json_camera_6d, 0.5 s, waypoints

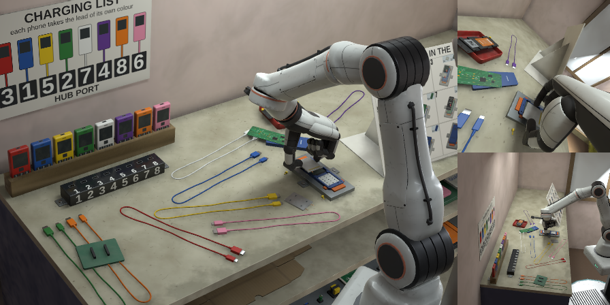R 203 32 1940, 2 85 53, 86 -28 42, 21, tips 24 37 155, 24 95 157, 9 64 91, -14 59 82, -31 59 74. Camera 1139, 8 -82 -57
{"arm": {"position": [0.203, 0.032, 1.940], "rotation": [-0.510, -0.447, 0.735, 0.860, -0.284, 0.424], "gripper": 0.021, "thumb": [0.024, 0.037, 0.155], "index": [0.024, 0.095, 0.157], "middle": [0.009, 0.064, 0.091], "ring": [-0.014, 0.059, 0.082], "little": [-0.031, 0.059, 0.074]}}

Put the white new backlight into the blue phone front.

{"arm": {"position": [0.218, 0.033, 1.946], "rotation": [-0.615, -0.414, 0.671, 0.788, -0.360, 0.500], "gripper": 0.006, "thumb": [0.025, 0.041, 0.154], "index": [0.025, 0.092, 0.155], "middle": [0.009, 0.064, 0.091], "ring": [-0.015, 0.060, 0.082], "little": [-0.030, 0.059, 0.074]}}
